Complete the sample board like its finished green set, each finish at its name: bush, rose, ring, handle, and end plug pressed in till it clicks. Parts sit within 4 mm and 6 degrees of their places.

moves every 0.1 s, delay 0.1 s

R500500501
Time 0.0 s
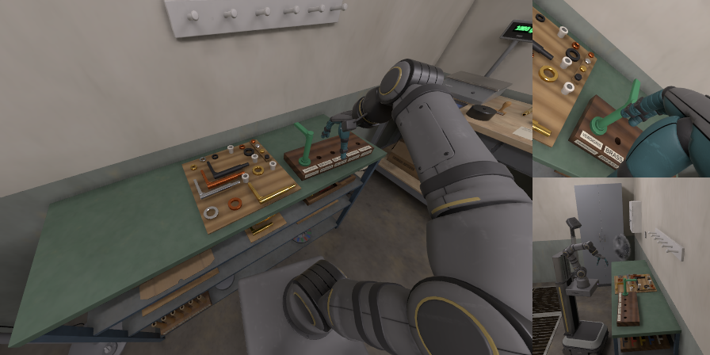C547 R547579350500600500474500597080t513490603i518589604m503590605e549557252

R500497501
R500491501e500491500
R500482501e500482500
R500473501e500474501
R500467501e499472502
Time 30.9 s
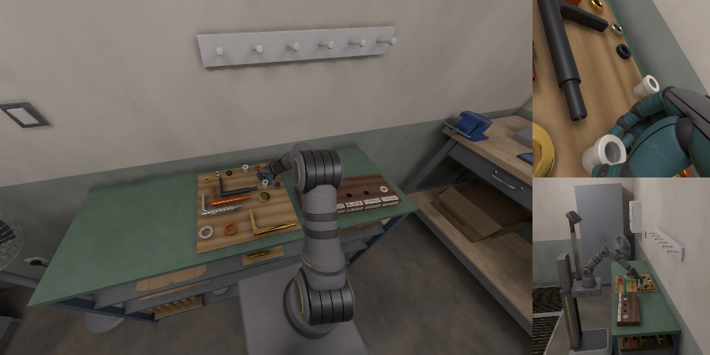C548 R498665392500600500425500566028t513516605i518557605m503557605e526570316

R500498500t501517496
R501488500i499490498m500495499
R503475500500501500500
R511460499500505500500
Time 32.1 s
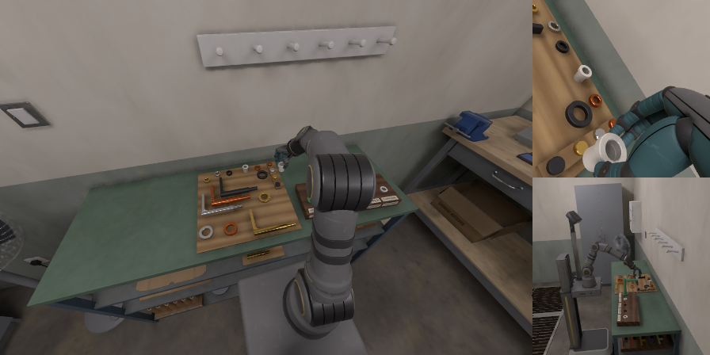C547 R518631389500600501449499586025t513519604i518557605m504557605e528556295

R554455494500521499500
R559463495500522499500
R563471495500522500500
R566481496500523500500
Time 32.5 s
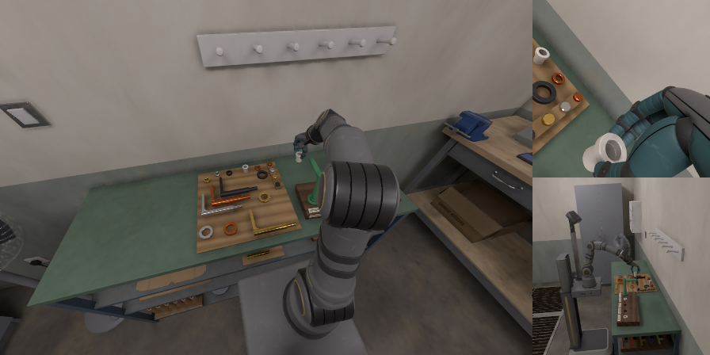C547 R535616387500600500471500596025t513519604i518557605m504557605e530554288

R569490495499523500500
R569501494500523499500
R568512493500523499500
R564523492500523499500
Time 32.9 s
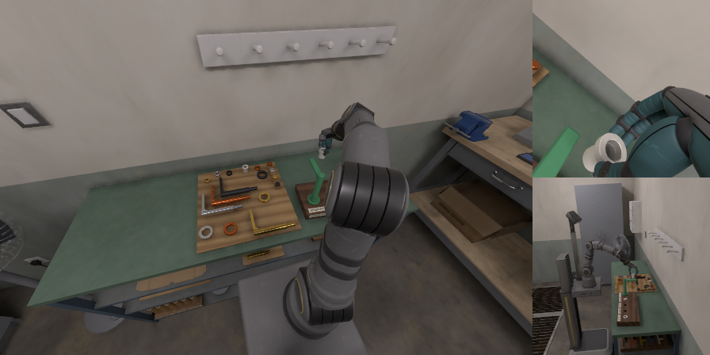C547 R558611385500600500497500600025t513519604i518557605m504557605e532554287

R561531492500523500500
R558538491500523500500
R557541491500522500500t502515496
R556542490500522499500
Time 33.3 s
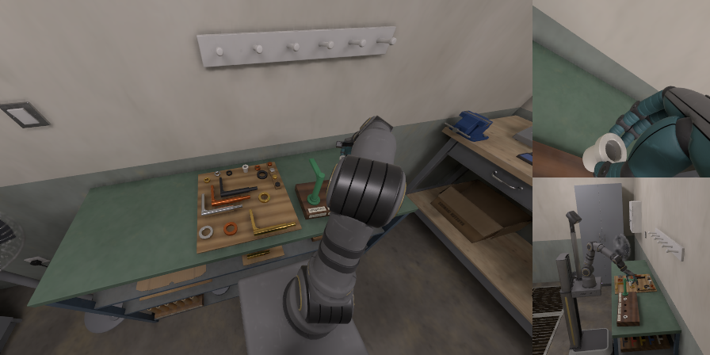C547 R578621382500600500523500597025t513519604i518557605m504557605e534555292

R556542490500522499500e509514528
R556542490500522499500
R555542491500522499500
R551542491500521499500
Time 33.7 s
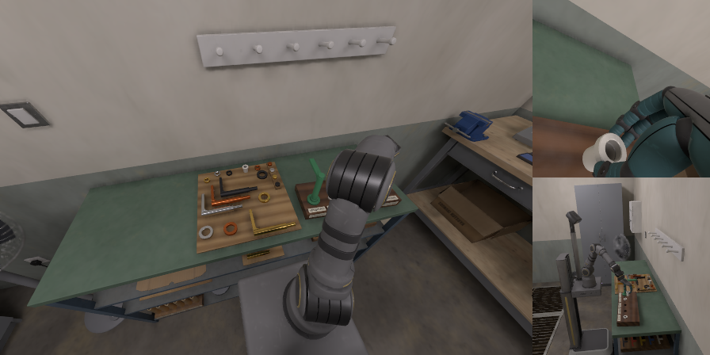C547 R597635379500600500547500588025t513519604i518557605m504556605e538559301

R545541492500519499500
R531537494500513500500
R518531497
R507520499
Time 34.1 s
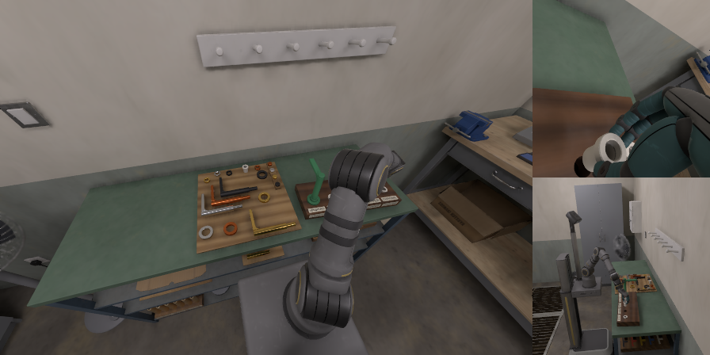C548 R612648376500600500565500576025t513519604i518557605m504556605e543566310

hold
R500503501
hold
hold
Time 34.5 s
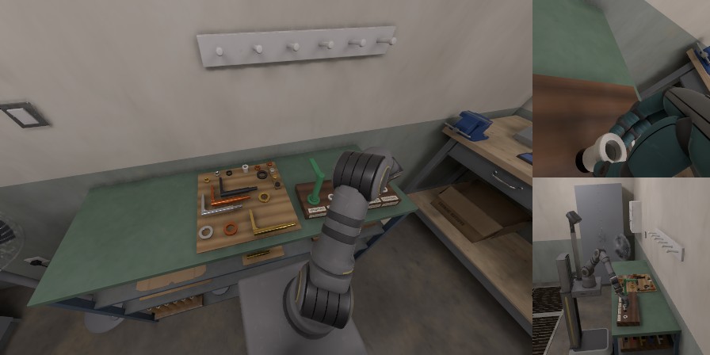C548 R614653375500600500566500575025t513519604i518557605m504556605e545568311

hold
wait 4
R499504501502500499500
R500508500503500499500
R500509500
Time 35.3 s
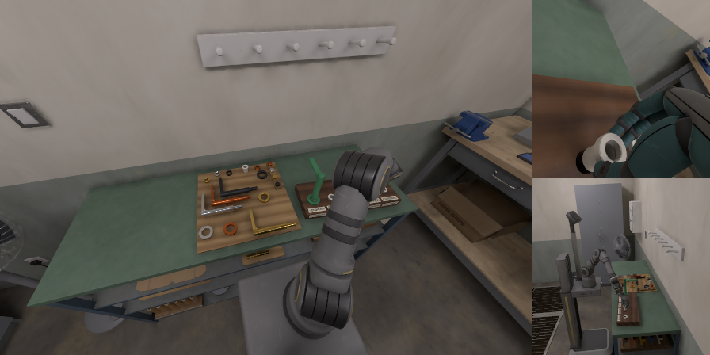C548 R614654376500600501566499575025t513519604i518557605m504556605e546568311

R500509499
R500508500
R500508500
R500509501
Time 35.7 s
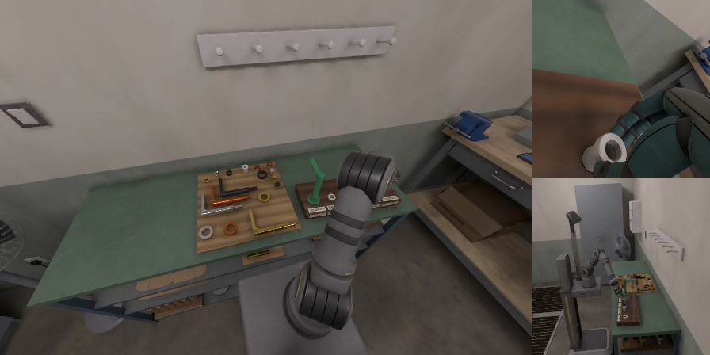C547 R614657375501600502566498575025t513519604i518557605m504556605e548569311

R500511500
R500512500
R500512500
R499509501
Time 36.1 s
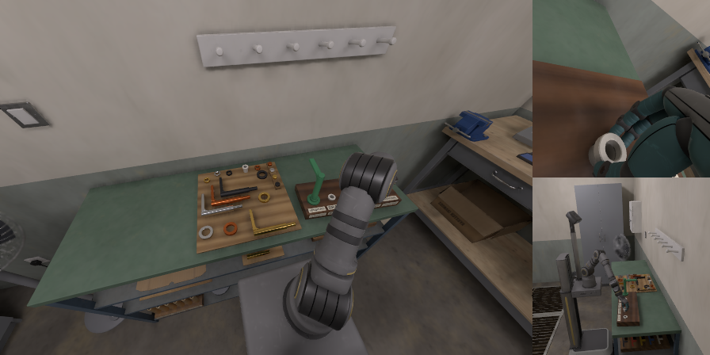C548 R614661375501600502566498575025t513519604i518557605m504556605e549570311

R500506500
R499503501
hold
hold
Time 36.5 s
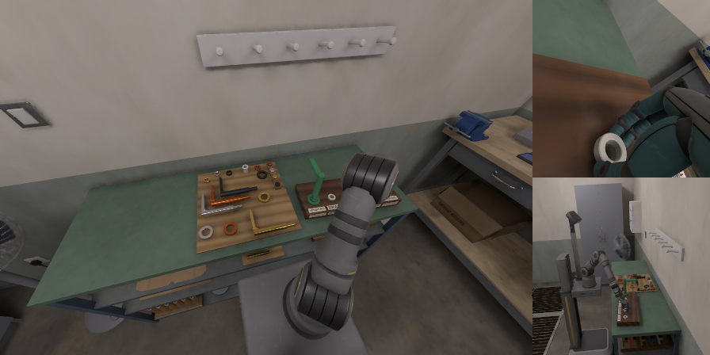C548 R614663376501600502566498575025t513519604i518557605m504556605e551570311

R500500500
hold
hold
Rt501508499i500495499m500497499
R500499500t499500500i500499500m500499500
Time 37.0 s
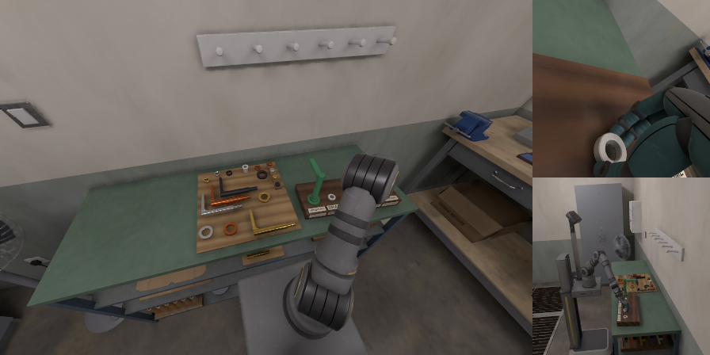C548 R614663376501600502566498575025t513519604i518557605m504556605e551571311

Rt500499500i500501500m500501500
Rt500499500i500502500m500502500
Rt500499500i500502500m500503500
Rt500498500i500503500m500503500
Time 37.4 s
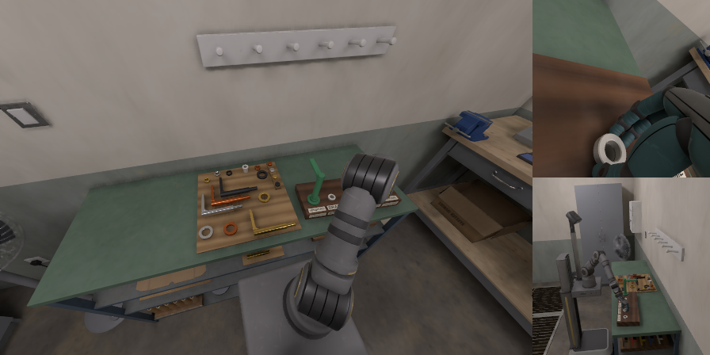C548 R614663375501600502566498575028t513517604i518559605m504558605e551571311

Rt500492500i500509500m500510500
R499498500t500492500i500510500m500510500
R499488501m500508500
R497477502
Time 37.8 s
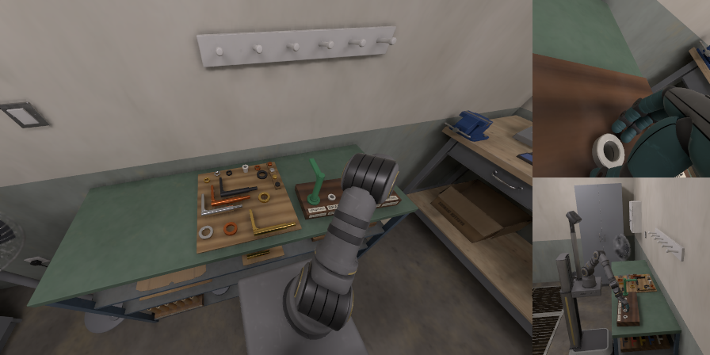C548 R614663375501600502566498575042t513512604i518567606m504566605e551570311

R489468506500497499500
R479464510500493500500
R465465517500488500500
R454467523499485500500
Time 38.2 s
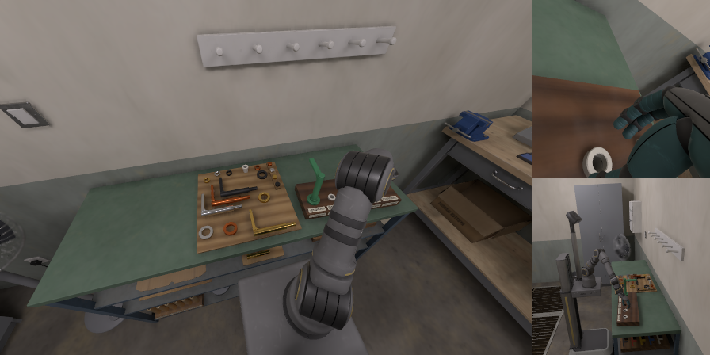C548 R611654377501600503564497577048t513509604i518570605m504570605e546567310

R447470526499483500500
R444471528499482500500
R444471528500481500500
R444471529500481500500
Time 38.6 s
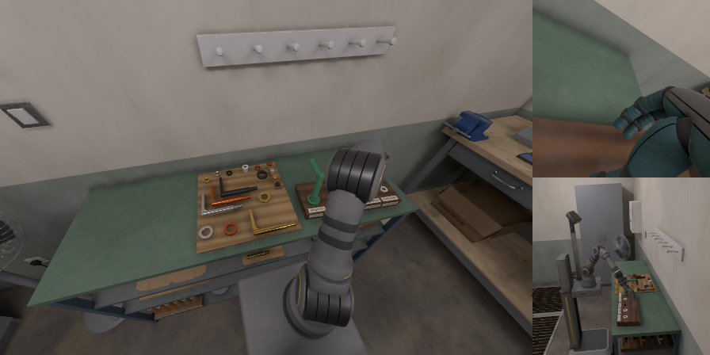C548 R596643385501600502549498587048t513509604i518570605m504570605e539563307

R443471528500481500500
R443471528499481500500
R443471528499481500500
R443471528500482500500
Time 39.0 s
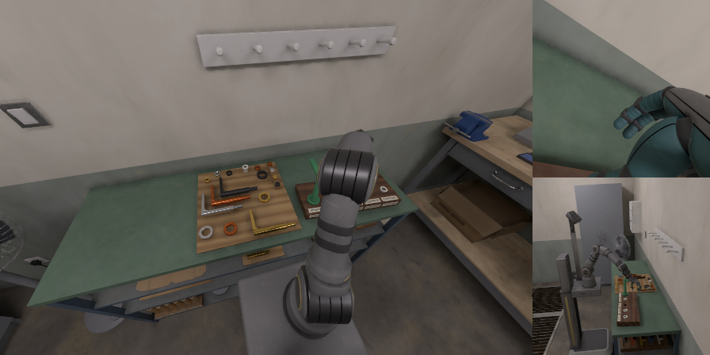C548 R577634395501600502529498596048t513509604i518570605m504570605e534561304

R443471528500482500500e487503506
R442471526500482501500
R440473521499481501500
R438476515500481500500
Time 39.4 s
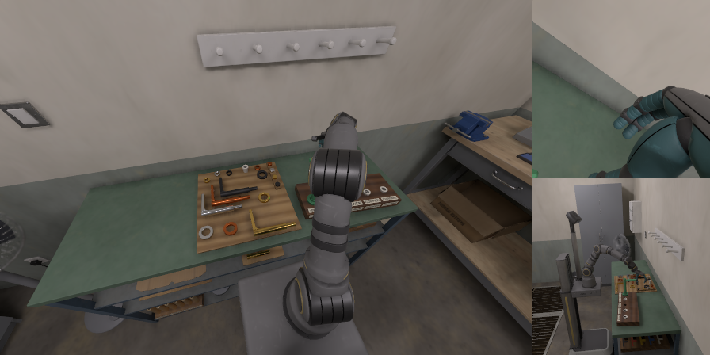C547 R558624404501600502508498600048t513509604i518570605m504570605e530562306

R436485510500481500500
R434496507500482500500
R435510507499483500500
R437522508499484500500
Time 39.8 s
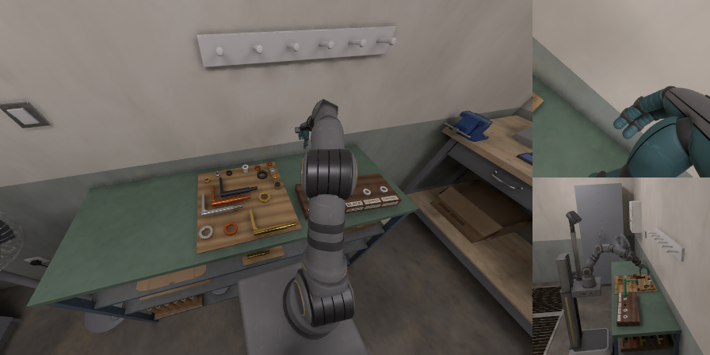C547 R537618408500600501487499599048t513509604i518570605m504570605e526562306

R438528510500485501500
R440532510500486501500
R440533510500486500500
R440533510500486500500
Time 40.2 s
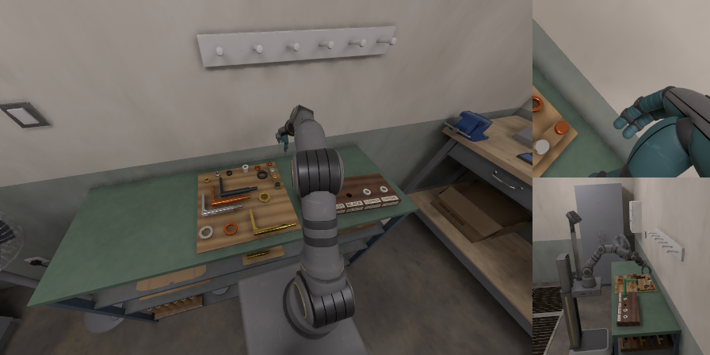C548 R516626411500600500469500595048t513509604i518570605m504570605e522565310

R439532510500486500500
R440532510500486501500
R440532510500486501500
R441533509500486501500
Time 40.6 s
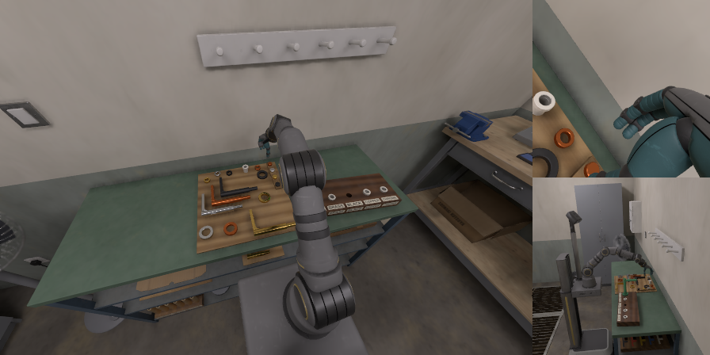C548 R496637415501600500454500589048t513509604i518570605m504570605e517572317

R445534509500486500500
R452535507500488500500
R468533505501492500500
R482529503
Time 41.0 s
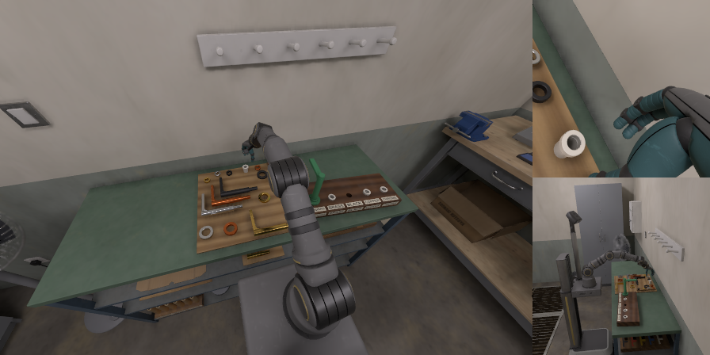C548 R477649418501600499441501581048t513509604i518570605m504570605e512584324

R493519501501498501500
hold
hold
hold
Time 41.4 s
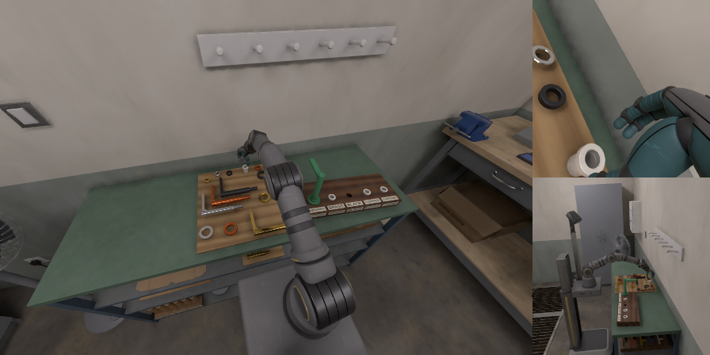C548 R473656419500600500438500578048t513509604i518570605m504570605e511589327

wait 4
R501499500
hold
hold
R501508500t500506500i499495500m500495500
R501516500
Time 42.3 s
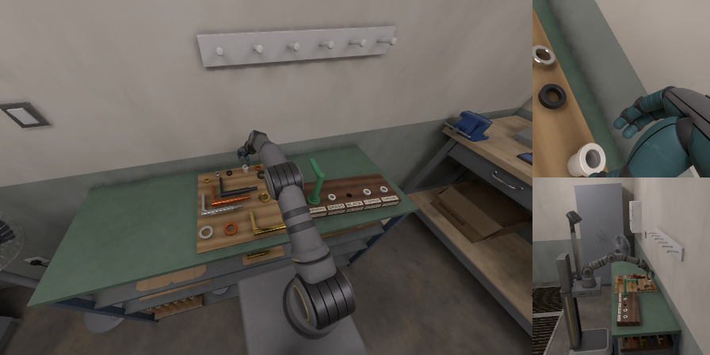C548 R473656419500600500438500578048t513509604i518570605m504570605e511589327

R501521500i500495500m500495500
R501521500t500504500i500495500m500495500
R501516500t500504500i500495500m500495500
R501511500i500494500m500495500
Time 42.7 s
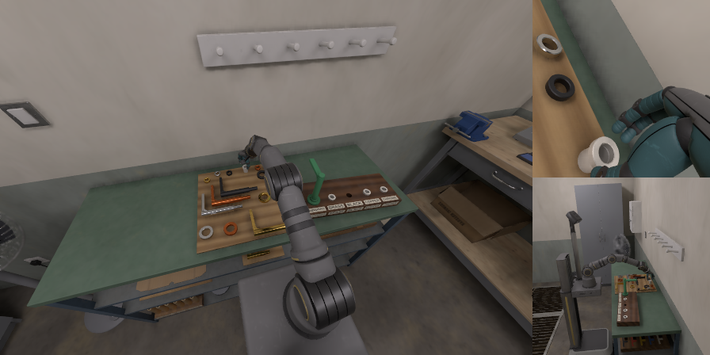C548 R473663419500600500438500578035t513515604i518563606m504563605e511592328

R501506500t499504500i500494500m500495500
Rt499504500i500494500m500495500
Rt500504500i500494500m500495500
Rt500503499i500497499m500499499
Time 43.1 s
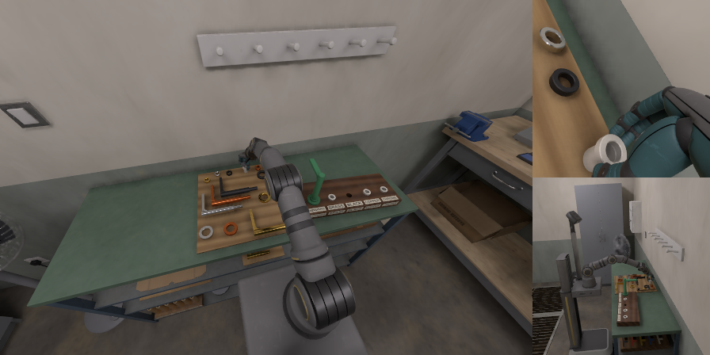C548 R473665419500600500438500578027t513518605i518558606m504558606e511593328

Rt501510498i500494498m500498499
Rt502516496i500491497m500496498
R500500500t502517496i499490497
R500498500t502517496i499489497m500494498
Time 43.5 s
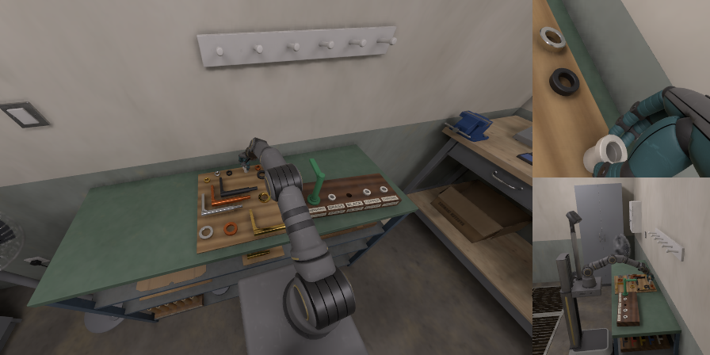C548 R473665419500600500438500578025t513519604i518556605m504557605e511593328

R501488500
R504476499500501500500
R513463495500503500500e501474488
R525456490499506500500
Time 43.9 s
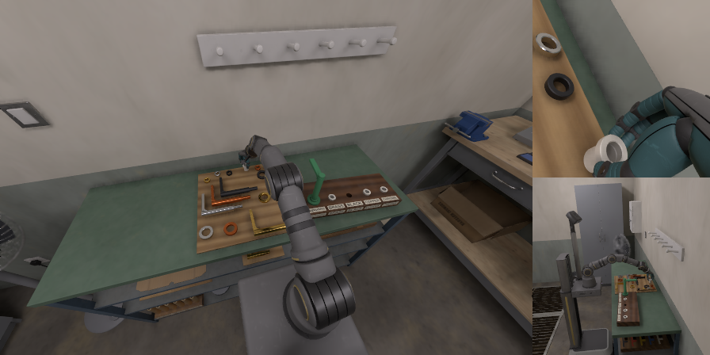C548 R473661419500600500438500579025t513519604i518556605m503557605e511591328

R538454486499509500500
R547456482499512500500
R552459480499513499500
R554460479500513499500
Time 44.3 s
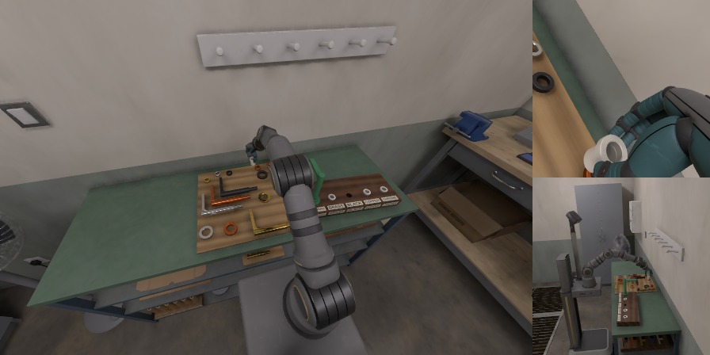C548 R485646414500600500447500585025t513519604i518556605m503557605e514578321

R554460479500513499500
R554461479499513500500
R554461480499513500500
R555462480499513500500
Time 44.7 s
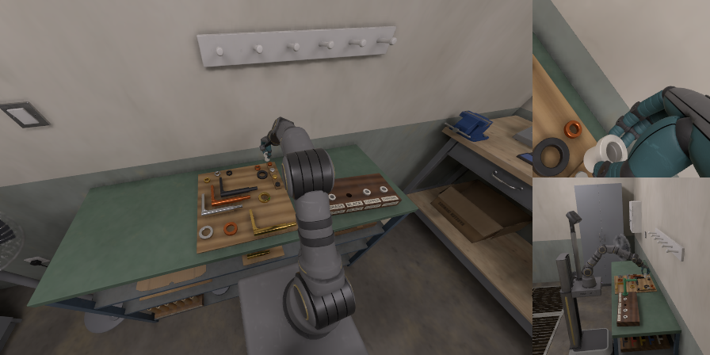C548 R503633407500600500460500592025t513519604i518556605m503557605e519566310

R556463479499514499500
R557465479499514499500
R558468479499516500500
R560472479499517500500
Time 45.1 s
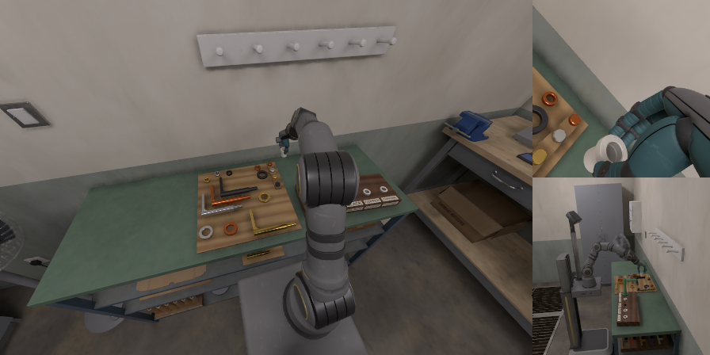C548 R521621400500600500475500597025t513519604i518556605m503557605e524559300

R561476478499519500500
R562481478500520500500
R563488477500521500500
R564496477500522499500
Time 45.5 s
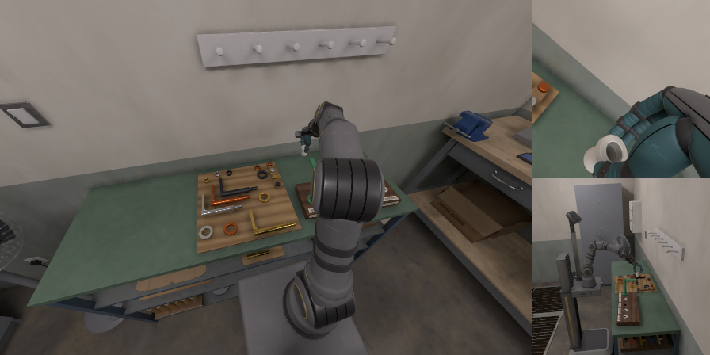C547 R541613392500600500496500600025t513519604i518556605m503557605e528555292

R563507478500523499500t500517496
R560518478500523499500
R556530480500523500500
R552539481500522500500
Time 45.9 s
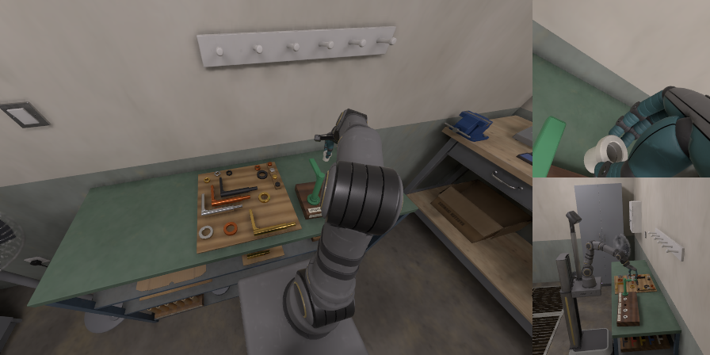C547 R562616385500600500522500597024t512519604i518556605m503557605e530553287

R548545482500522500500
R546548482500521500500
R545549482500521500500
R545549482500521499500
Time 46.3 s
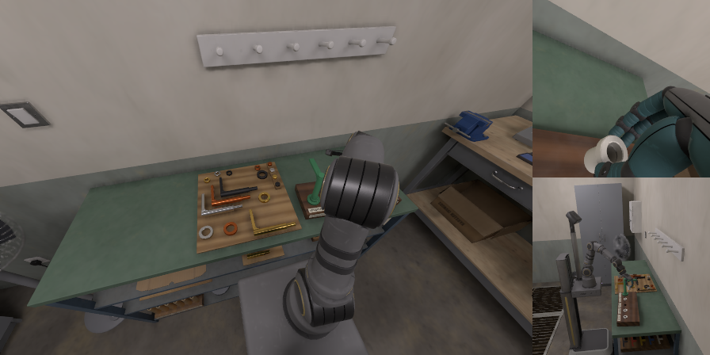C547 R578631378499600500546500589025t512519604i518556605m503557605e531554291

R542548484500520499500
R536546486500517499500
R525540490500512500500t503517495
R514532494
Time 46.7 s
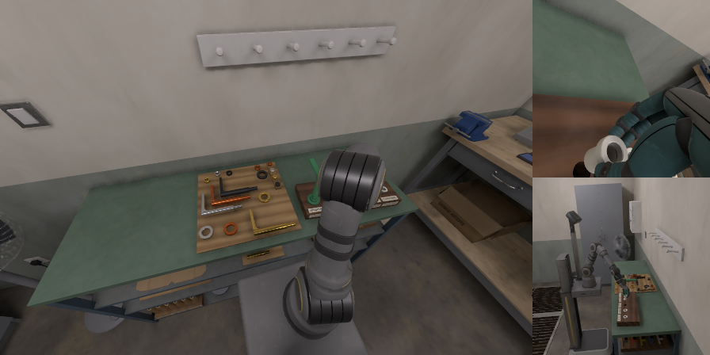C547 R591647373500600500564500577025t512519604i518556605m503557605e533558299

R506520498
hold
hold
hold
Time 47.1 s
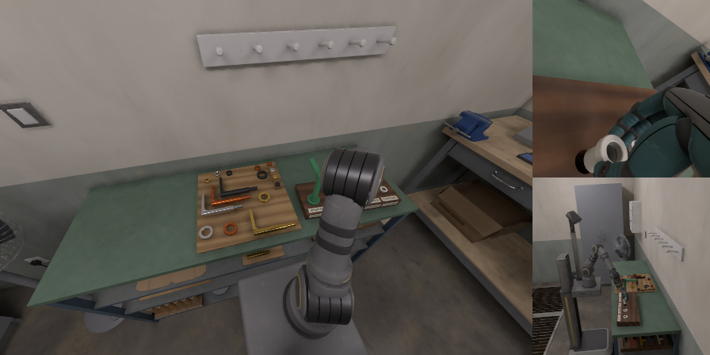C548 R593653372500600500567500575024t513519604i518556605m503557605e536560303

hold
hold
hold
R499500501
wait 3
R500504500
R501508500501500499500
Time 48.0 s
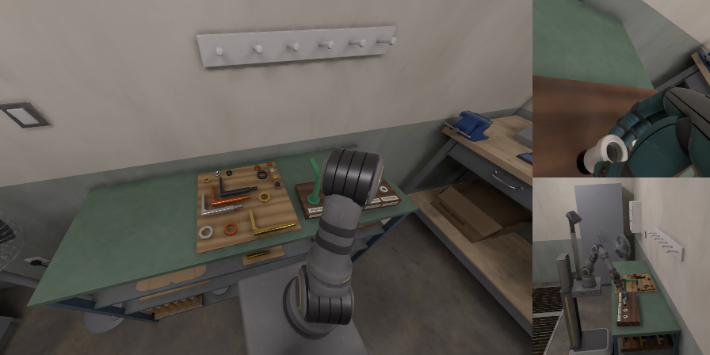C547 R593653372500600500567500575024t513519604i518556605m503557605e536561303

R501510500
R501509500
R500507501
R500507501
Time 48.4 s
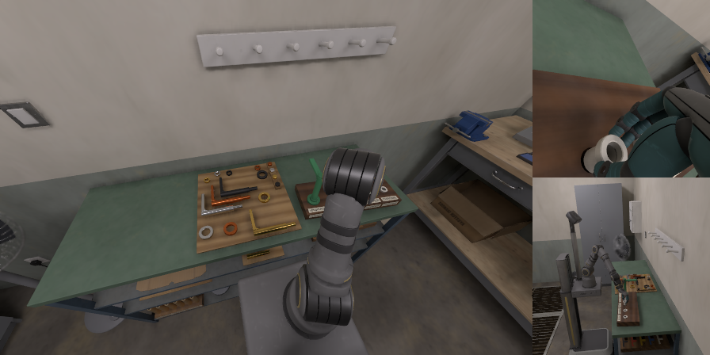C547 R593656372501600501567499575024t513519604i518556605m503557605e537561304

R500510501
R500512500
R500513500
R500511500
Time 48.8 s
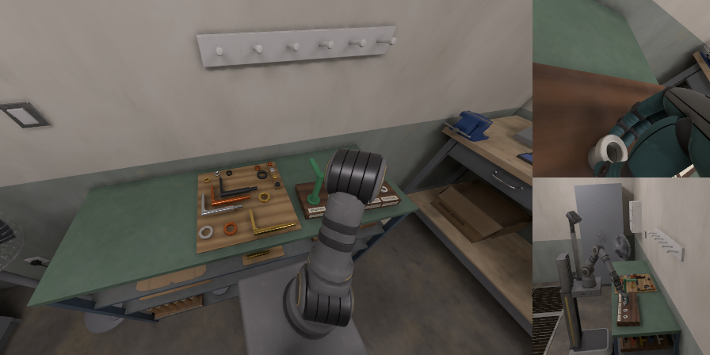C547 R593660372501600501567499575024t513519604i518556605m503557605e538562305

R500509500
R500506500
Rt501516496
hold
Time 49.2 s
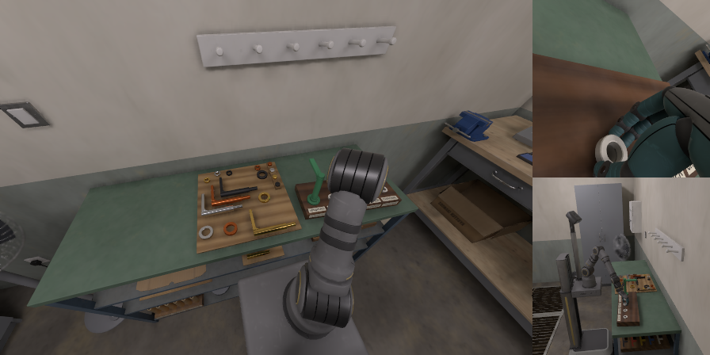C548 R593663372501600501567499575024t513519604i518556605m503557605e540563306

hold
Rt500512497i500492498m500496499
Rt500504499i500497499m500499499
Rt500499500i500501500m500501500
Rt500499500i500501500m500501500
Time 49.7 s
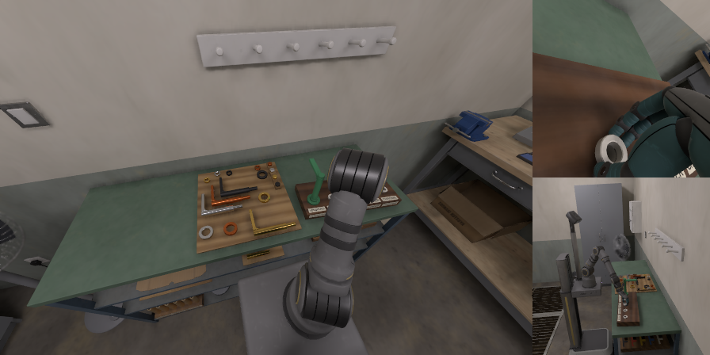C548 R593663372501600501567499575026t513519604i518557605m503558605e540563307

Rt500499500i500502500m500502500
Rt500498500i500502500m500502500
Rt500495500i500507500m500506500
R500497501t500489500i500512500m500511500
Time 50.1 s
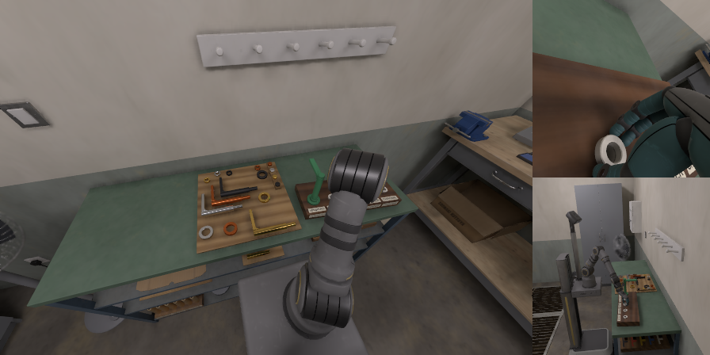C547 R593663372501600501567499575030t513517604i518559605m503560605e540563307

R499488501t500485500i500516500m500515500
R498476501t500483500i500517500m500517500
R495465502500499500500m500513500
R490456504500498500500t500494500
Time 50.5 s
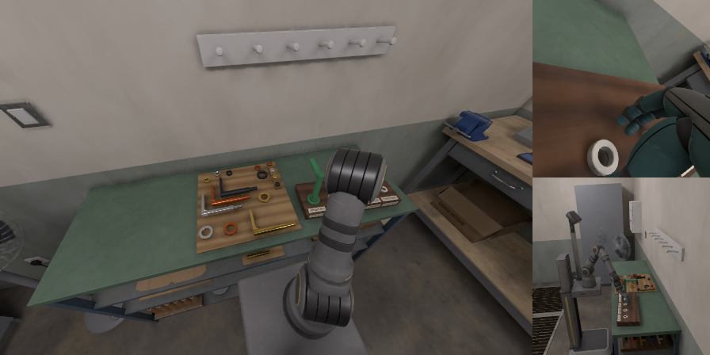C548 R593658372501600501567499575065t512500605i518578606m503577605e538562305

R481450508500496500500e473488481
R473445511500495500500e472488478
R467442512500494500500
R464442512500494500500
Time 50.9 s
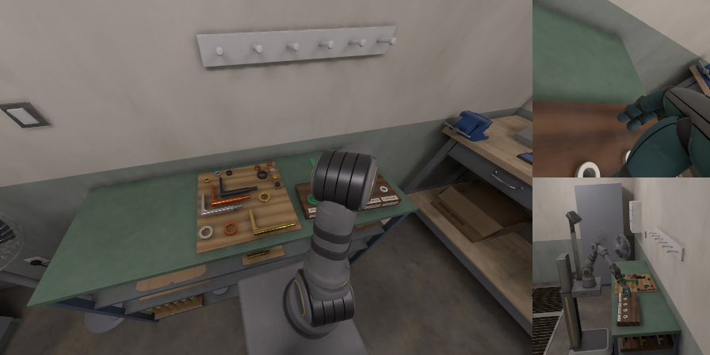C547 R587641375501600501563498578073t512496604i518581606m503582605e530558299

R460445510499494500500
R454450508499494500500
R447458503499493500500
R441468498499493501500
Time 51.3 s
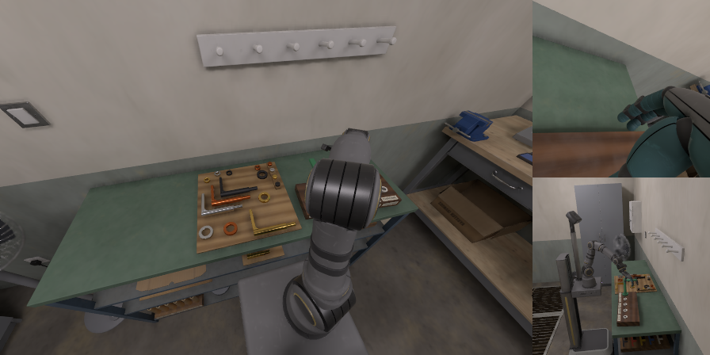C547 R573623378501600501557498582073t512497604i518582606m503582605e526554290

R436482492499493501500
R434493487499493501500
R433502484500493500500
R434506482500494500500
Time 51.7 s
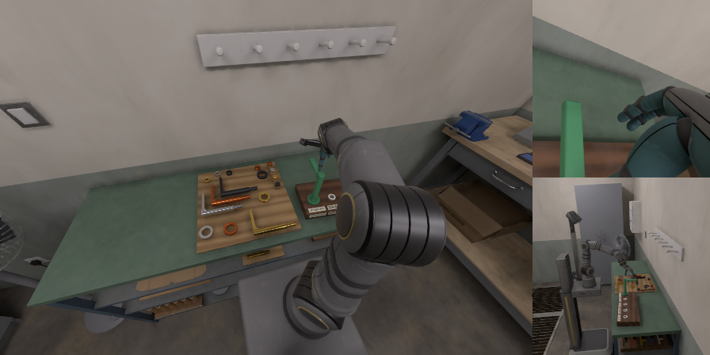C547 R552618376500600500550500586073t512497604i518582606m503582605e533552277

R434510481500494500500
R435514479500494500500
R436517478500493500500
R438519476500493500500
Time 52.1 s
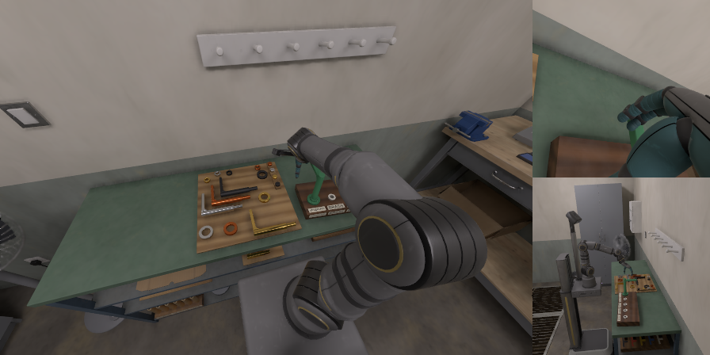C547 R530621369501600501544499590073t512497604i518582606m503582605e539552272

R439522475499493500500
R440524474499494501500
R441526473499494501500
R443528472499494501500
